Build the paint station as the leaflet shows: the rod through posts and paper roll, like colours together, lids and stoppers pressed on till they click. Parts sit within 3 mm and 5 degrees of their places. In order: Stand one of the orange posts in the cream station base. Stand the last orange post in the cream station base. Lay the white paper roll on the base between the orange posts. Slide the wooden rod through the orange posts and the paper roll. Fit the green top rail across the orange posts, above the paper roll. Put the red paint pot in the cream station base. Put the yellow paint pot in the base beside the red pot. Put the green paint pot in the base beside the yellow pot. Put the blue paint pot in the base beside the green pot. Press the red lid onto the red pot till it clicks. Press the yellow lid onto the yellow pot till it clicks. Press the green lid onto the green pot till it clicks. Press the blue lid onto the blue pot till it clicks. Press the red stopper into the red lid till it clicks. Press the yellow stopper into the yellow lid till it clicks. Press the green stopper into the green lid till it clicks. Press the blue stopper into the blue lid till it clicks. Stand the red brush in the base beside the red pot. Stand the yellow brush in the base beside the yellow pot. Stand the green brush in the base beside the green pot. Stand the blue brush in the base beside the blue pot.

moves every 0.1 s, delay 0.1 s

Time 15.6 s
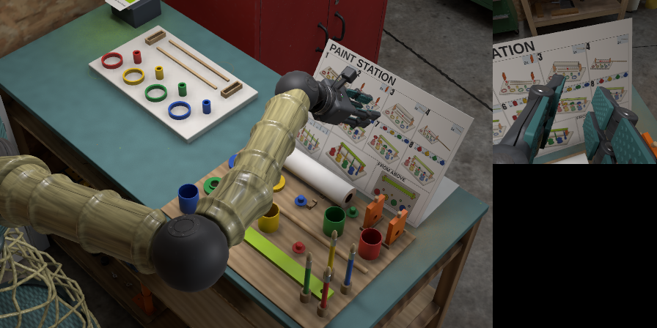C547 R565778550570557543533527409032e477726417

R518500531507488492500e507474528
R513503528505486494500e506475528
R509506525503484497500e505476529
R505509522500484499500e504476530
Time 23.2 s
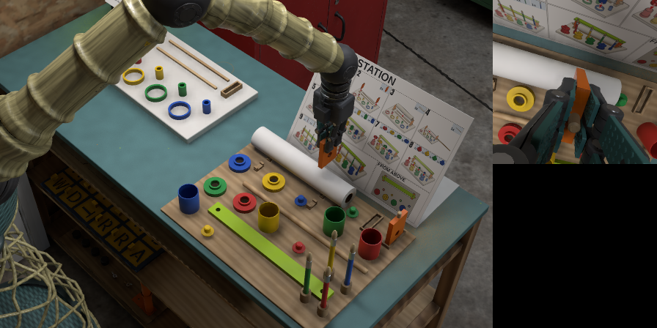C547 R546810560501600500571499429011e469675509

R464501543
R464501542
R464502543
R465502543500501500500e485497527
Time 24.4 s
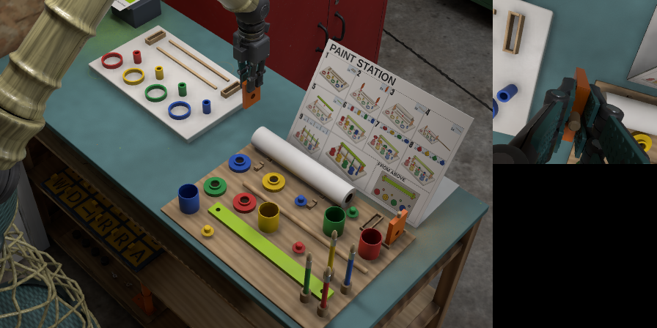C547 R500812616501600500570499429011e446671548

R465502543e479505528
R464501543
R464502543
R465501543
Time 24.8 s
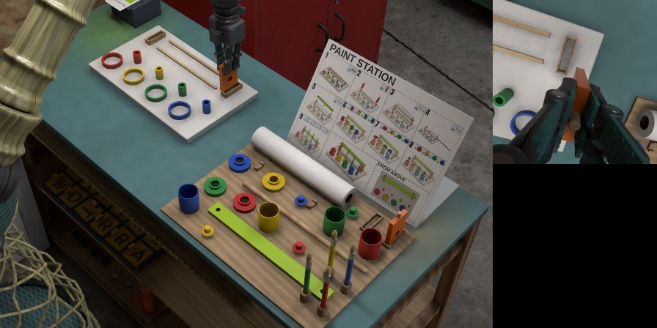C547 R485813635501600500570499429011e436673561

R465502542501501501500
R465501542
R465502542
R464502543500500500500e490514518
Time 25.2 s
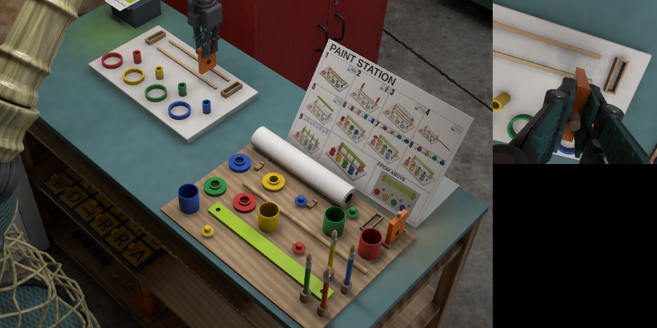C547 R468814656500600500570500428011e424678575

R464502543e501516513
R465502542e504518512
R465502542e507521512
R465502543e510524512
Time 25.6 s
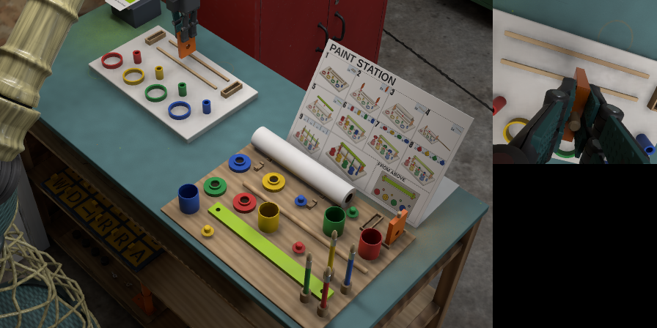C547 R453815674500600500570500428011e425687581

R465501543e505526515
R465502542e503529517
R464503542e505533517
R466505541e505537518
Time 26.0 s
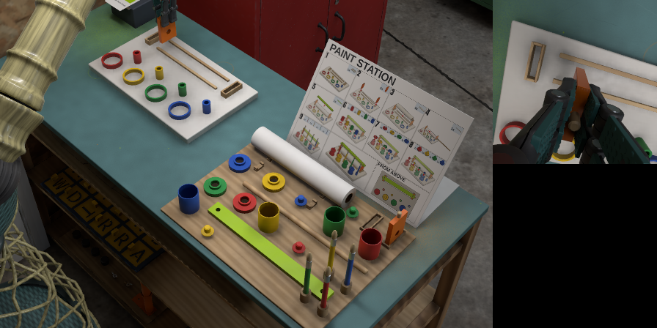C547 R438815693500600500569500428011e427699588

R474511532e500533517
R483515520e499526513
R492510509e501514506
R497504503e501505501
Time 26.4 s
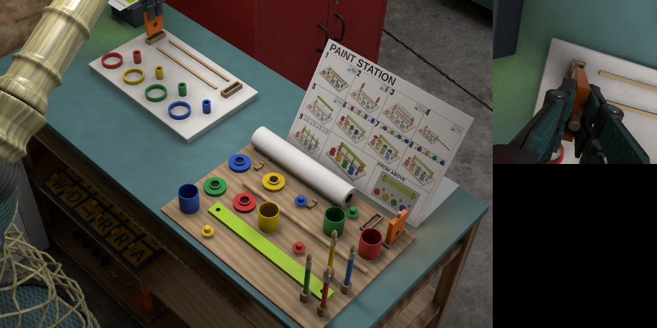C547 R430820702500600500569500428011e427710594

R499500500
hold
hold
hold
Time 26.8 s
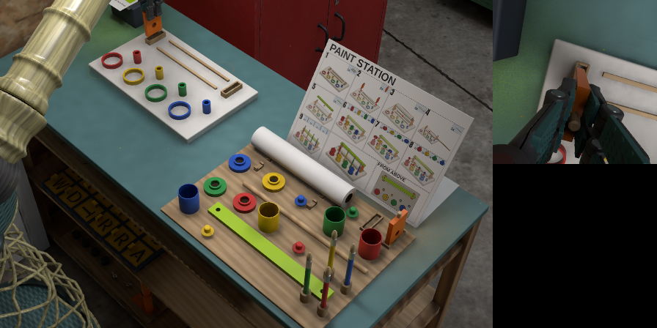C547 R430821703500600500569500428011e427711594

R501500500
R502500499
R502500499
hold
hold
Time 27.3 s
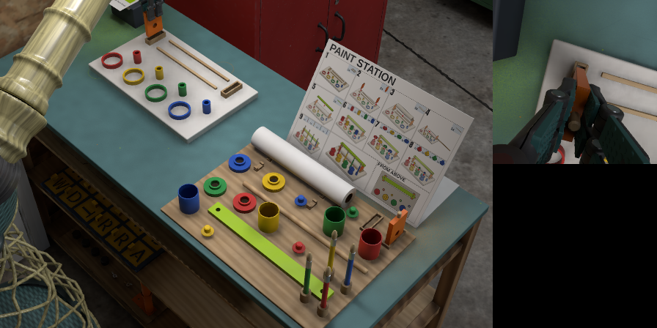C547 R431821703500600500569500428011e428711594

hold
R500504500
R501508499500501500500
R501510499
R500509500
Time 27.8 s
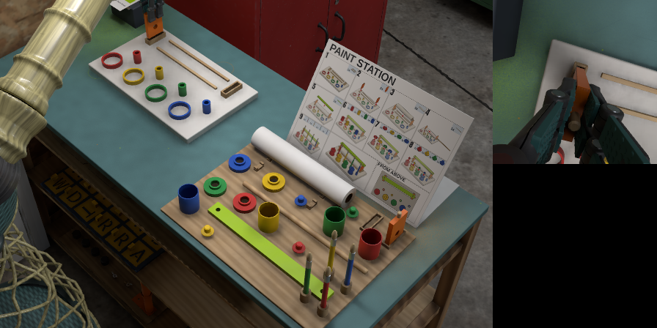C547 R431822702500600500569500428011e428712594

R500510500e505509501
R500512500e507511501
R500508500
R499503501
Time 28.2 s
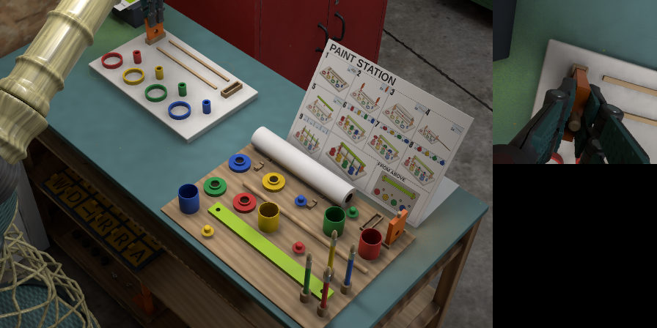C547 R431827702500600500569500427011e429716595

R500502500
hold
R500502500500500500521
hold
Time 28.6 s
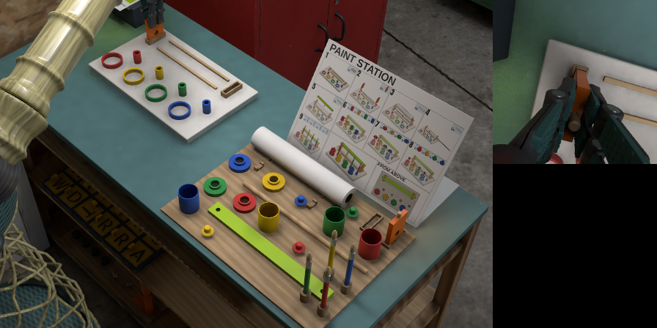C547 R431827702500600500569500427011e430716595

hold
hold
hold
hold
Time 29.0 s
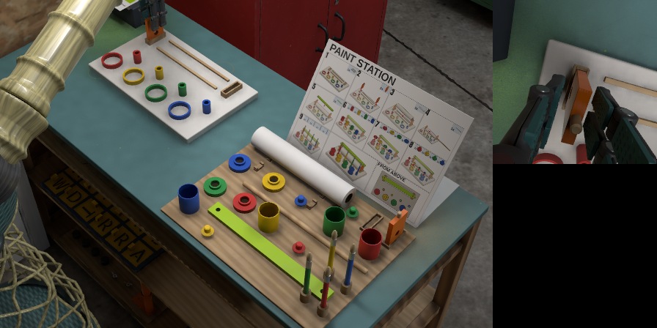C547 R431828702500600500569500427032e429716595

hold
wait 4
R499484500
R500468499
R507459491
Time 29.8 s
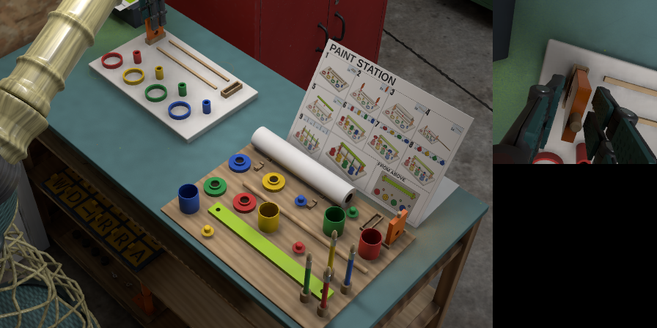C547 R431826703500600500569500427032e429715595

R516461480e514469478
R526473469e522470471
R533487461e527474468
R536496457e528478467
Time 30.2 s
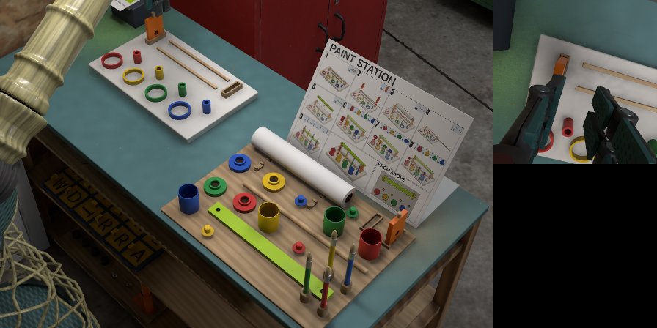C547 R437810695501600501569500427032e434701586

R537497456e528480466
R536499455e527483466
R537498457e525484466
R537499456e524486466
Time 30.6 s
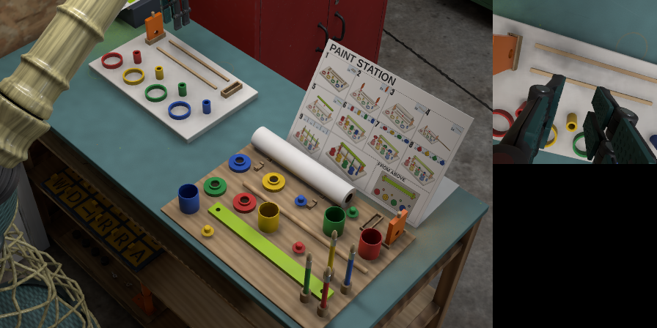C547 R454809674500600501569500428032e448691568

R537499456e524488464
R536499456e523490464
R536498456e521491464
R536498457e520491464
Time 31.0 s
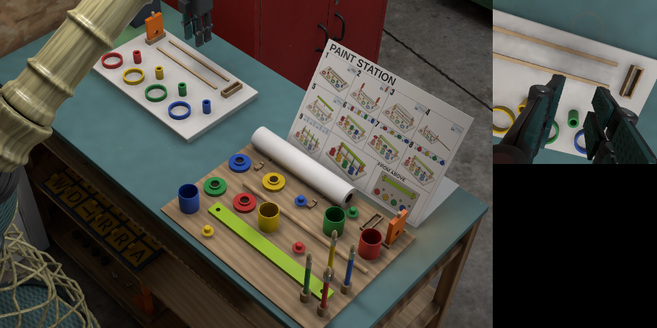C547 R468809657500600501569500428032e456687556

R536499456e520493464
R536499457e519494463
R537499457e517496463
R536499457500499500500e516497463
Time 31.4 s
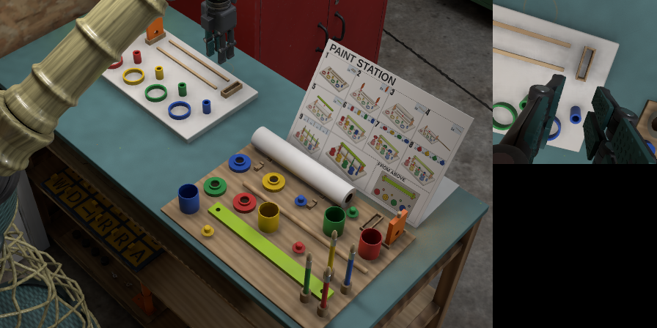C547 R486808636500600501569500428032e466684536

R536498457e516498462
R536498457e515499463
R536499457e514500464
R536499457e513502463
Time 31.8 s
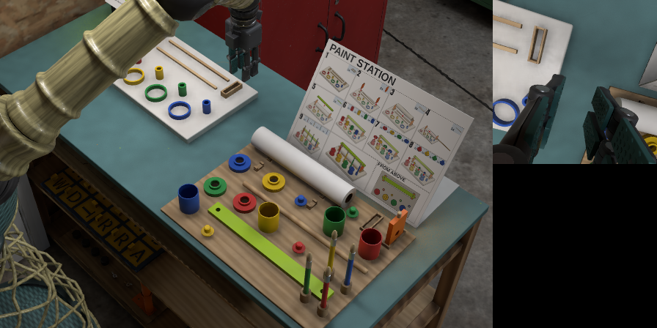C547 R500808619500600501570501428032e471683523

R536498457e512503463
R536498457e511503463
R536499456e510504464
R536499457e509506465
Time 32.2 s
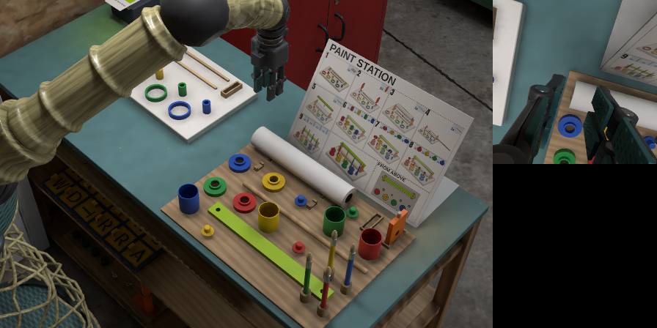C547 R515807600500600501570501428032e477684506

R536499457e508507465
R536499458e508507466
R534501459e507508469
R526508468e506510479
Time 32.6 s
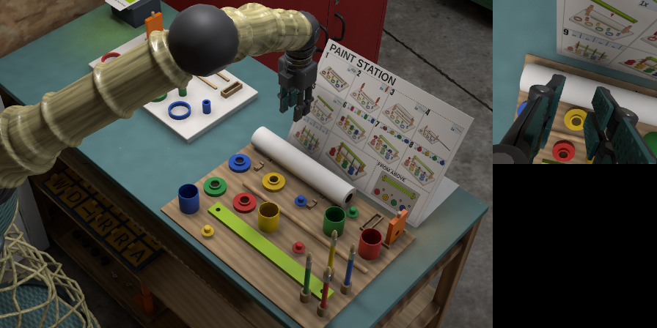C547 R531807581500600501570501428032e481687491

R517514479e506510489
R508511490
hold
hold
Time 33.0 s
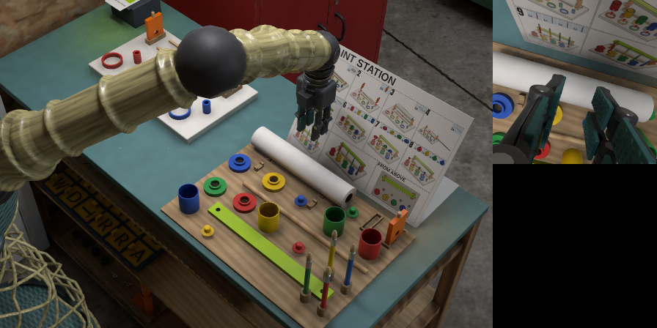C547 R539812571500600501570501428032e483691484

hold
hold
hold
R499500502
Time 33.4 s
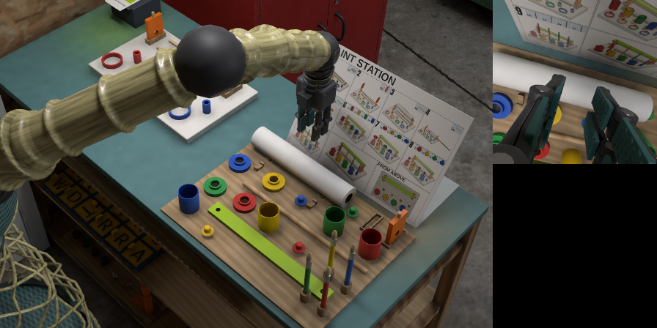C547 R539812571500600501570500428032e483691484

hold
hold
hold
hold
R502501497
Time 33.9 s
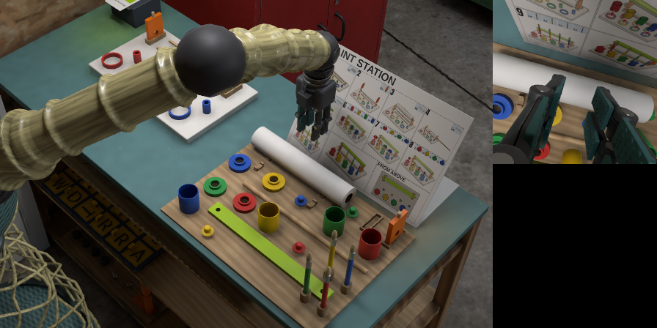C547 R539812571500600501570500428032e483691485

R509504490499500501500e500501501
R519508479499500502500e500501503
R528510468499501503500e501501503
R536511457499501504500e501502503
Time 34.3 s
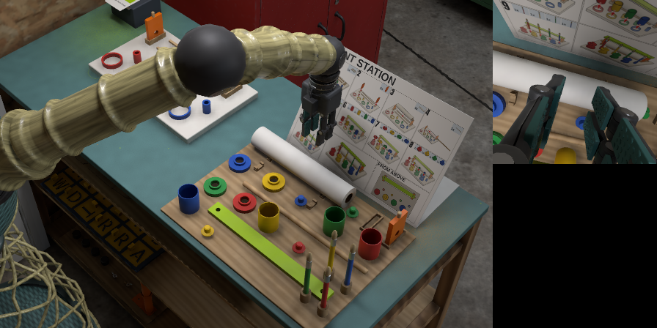C547 R543813567499600500570500428032e483692485

R542509449499501503500e501502505
R546506445e501502505
R548501442500500500500e501502506
R548496442501500499500e501502506
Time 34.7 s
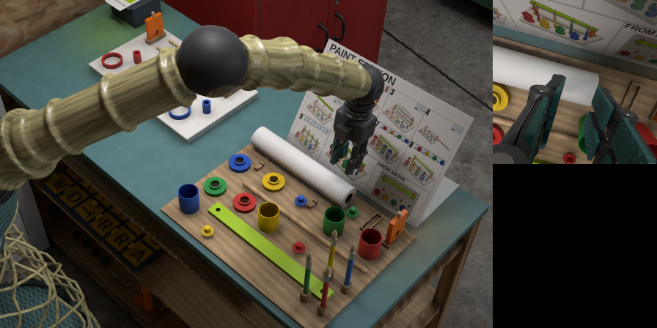C547 R561817546494600499569503427032e484693486

R544491446501499497500e501501505
R539487453500499496500e500500505
R531487463500499495500e499499505
R521489474500498496500e499498504
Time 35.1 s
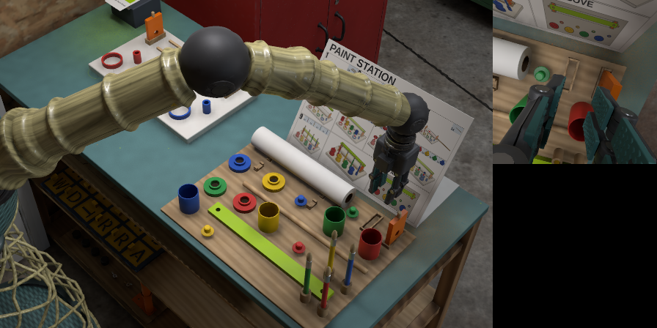C547 R581814520497600501569502428032e485694488

R511493486e499499503
R504497495
R500499499499500499500
hold
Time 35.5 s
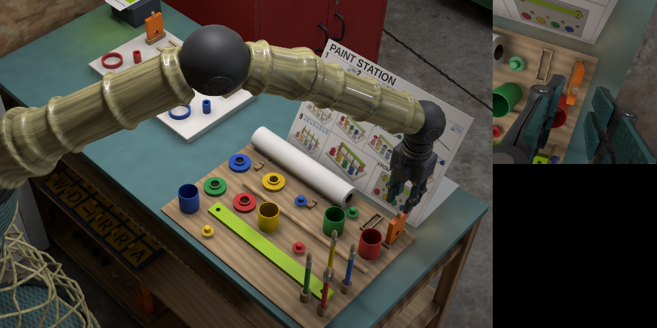C547 R586812515500600501571501429032e485694489

hold
hold
R500501501
R500510502
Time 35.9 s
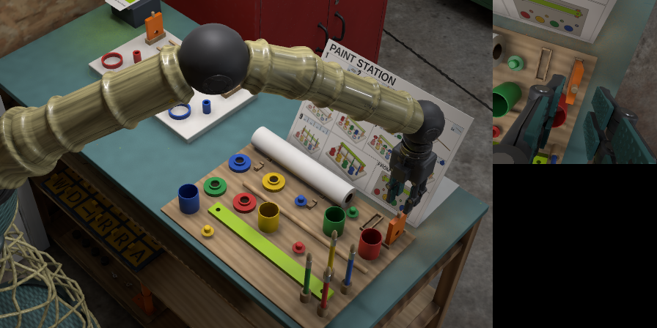C547 R586812514501600501571500429032e484694489

R499520502
R499528500
R499531500
R499529500
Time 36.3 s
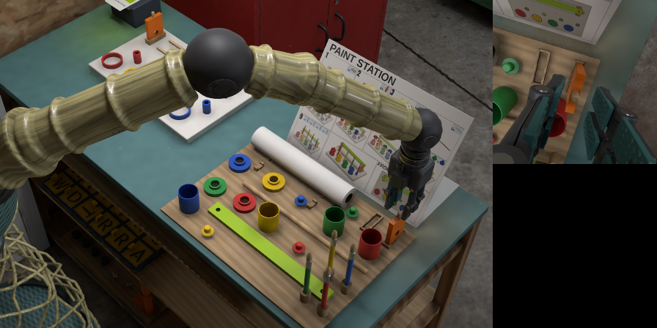C547 R586819515500600501571500429032e486698490

R499525501
R499518501
R499511500
R499504500
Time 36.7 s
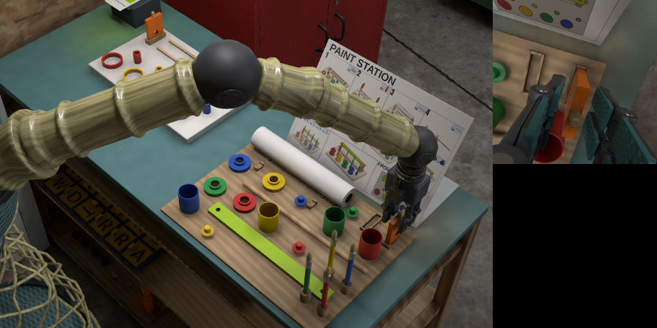C547 R586830515500600501571500429032e489704491

hold
hold
R499499500500501500468
hold
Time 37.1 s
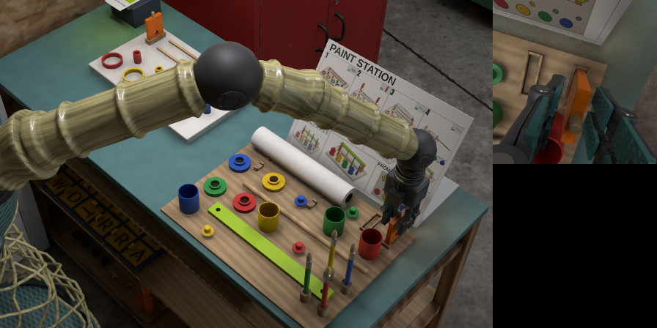C547 R586832515501600501571500429032e490705491

R500500500500500500500
R500499500
hold
R499499500
hold
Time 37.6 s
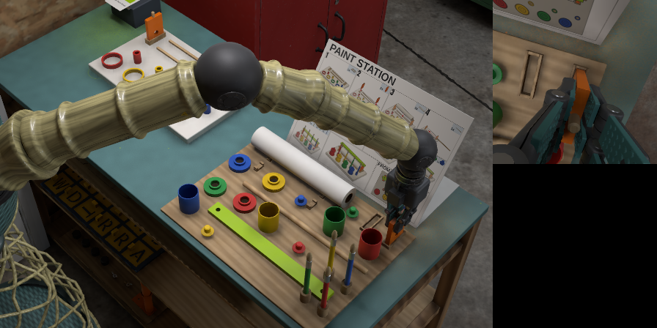C547 R586832515500600501570500429011e490705491

hold
hold
hold
R499485501
R497471503
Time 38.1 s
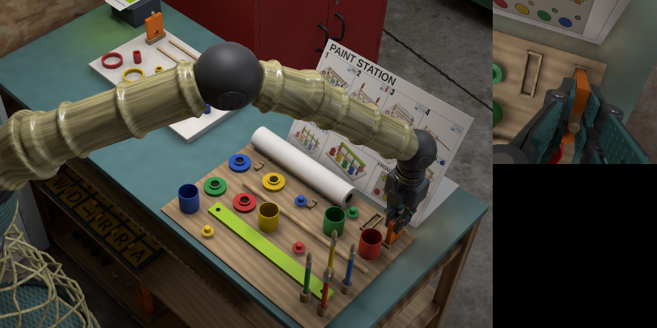C547 R586831515500600501570500429011e490705491

R490460513
R482460523
R475467532
R471477538
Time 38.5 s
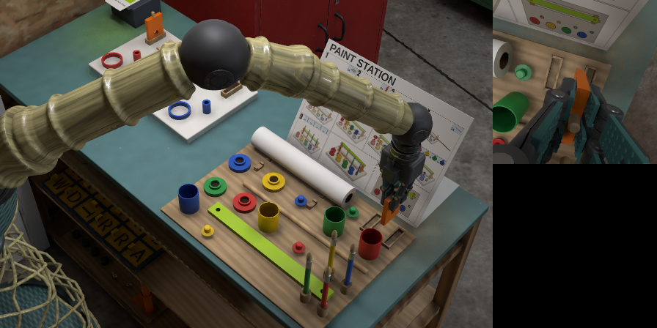C547 R581816521501600501570500429011e484694492

R468486541
R467492542
R467495542
R467498542
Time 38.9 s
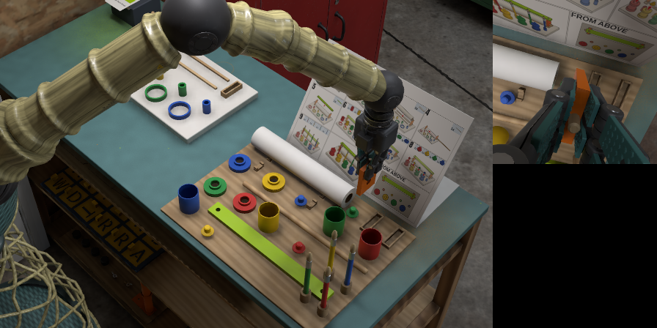C547 R566811541501600501570500429011e475682504

R467500543
R467501544
R467501544500501500500
R467501543
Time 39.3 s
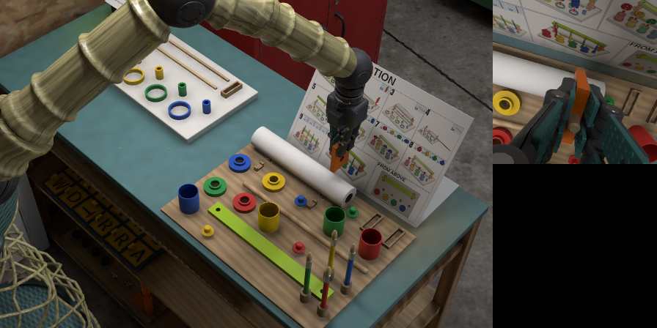C547 R552811560501600500570500428011e469677517

R467501542
R467502542
R467502542
R467502542
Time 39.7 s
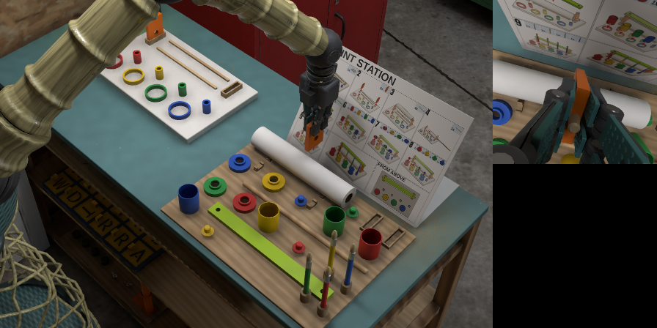C547 R539812576501600500570500428011e463675526

R467502542
R467502542
R467502543
R468502542
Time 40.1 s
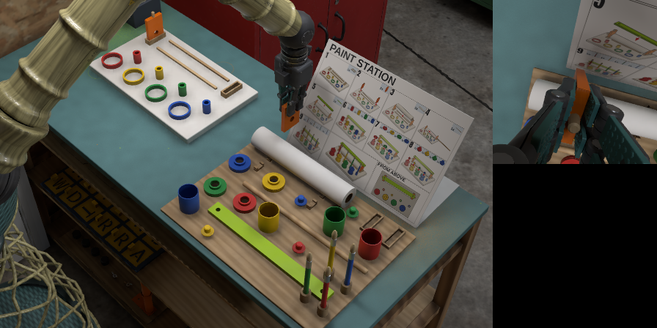C547 R524813597501600500570500428011e454674542

R468502541
R468502541
R467502543
R467502543
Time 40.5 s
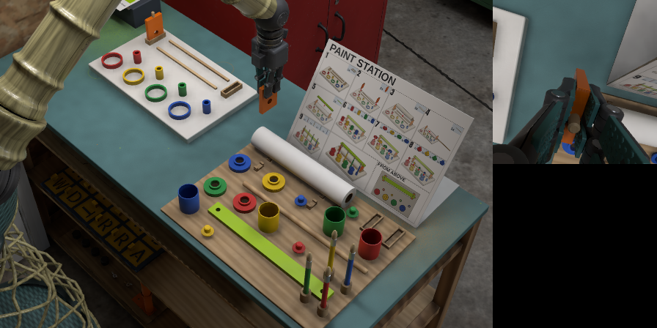C547 R512814613501600500570500428011e448675551

R467503542
R467503541
R468503542
R469504540501501500500
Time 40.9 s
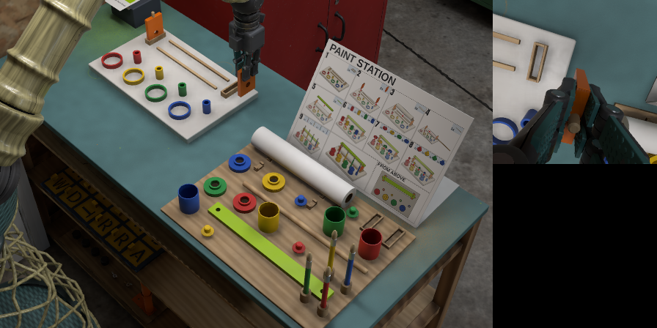C547 R496815633501600500570500428011e437678566

R476511530
R485515520
R493511509
R498504503
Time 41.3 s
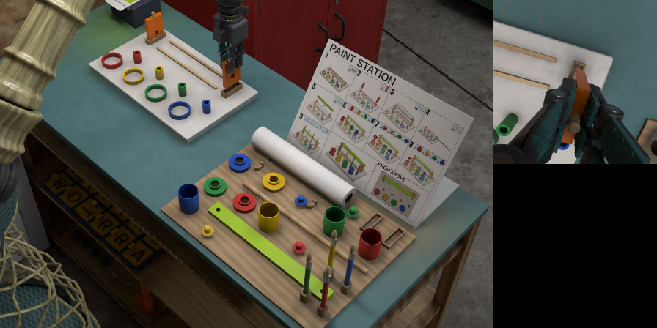C547 R489820643501600501569500428011e433682572

hold
hold
hold
hold
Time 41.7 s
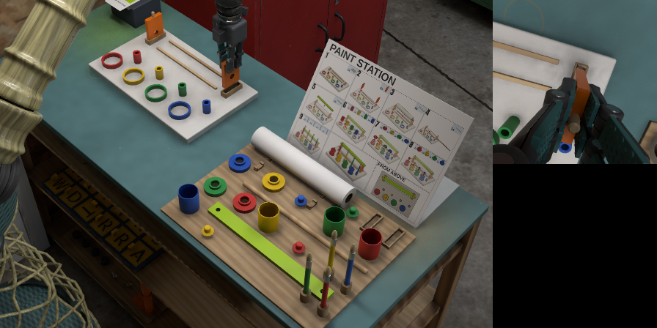C547 R489821643501600501569501428011e433682573

R501499498
R502499497
hold
hold
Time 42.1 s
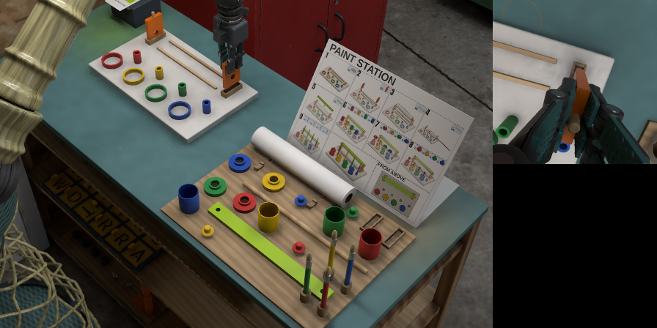C547 R489820642501600501569501428011e434682572

hold
R499505500499500501500
R499510501
R499511501
R500509501
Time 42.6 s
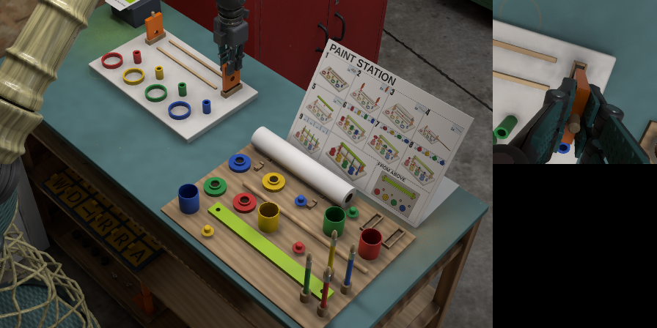C547 R489823643499600500569501428011e434684573

R499509500
R499512499
R499509500
hold
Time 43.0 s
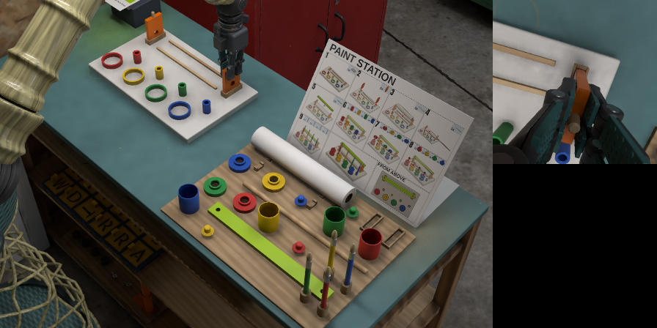C547 R489828643500600501569501428011e435687575

hold
hold
R499501500500499501521
hold
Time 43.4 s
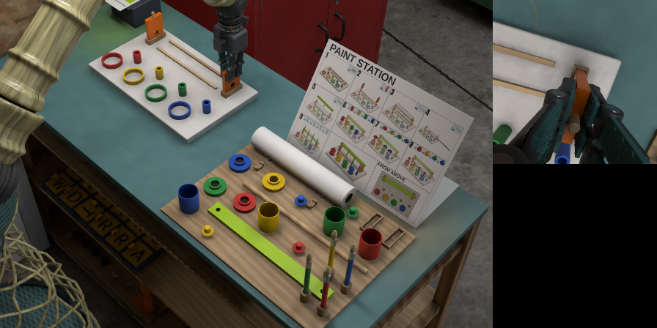C547 R489828643500600501569500428011e435687575

R500500500
hold
hold
hold
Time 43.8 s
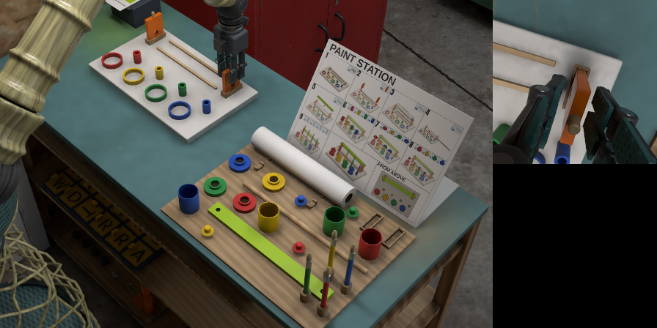C547 R489828643499600501570501428032e436687574

hold
hold
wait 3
R499485501
R500470499
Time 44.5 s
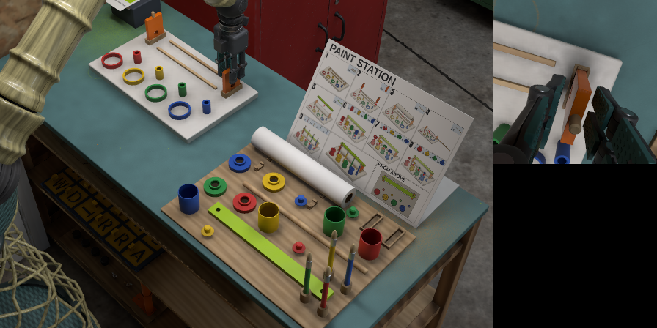C547 R489828643499600501570501428032e436687574

R503459492500495500500
R508460484499489500540
R513472477499485501540
R516487473500482501540
